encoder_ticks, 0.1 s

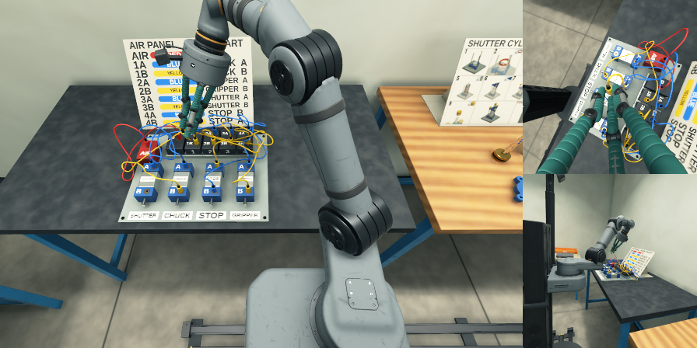R joints 3 -39 33 58 -6 109 24, 469 351 235, -30 38 -88, 43 87 23, 16. Torso joints 716. Base. Head 0 55. Camera 12 168 689, 57 0 -82, 0 -100 0
2080,1605,2425,2711,1974,3291,2320,16,716,0,0,2048,2047,2674

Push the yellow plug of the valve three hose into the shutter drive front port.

2048,1589,2467,2710,2057,3229,2336,0,716,0,0,2048,2047,2674
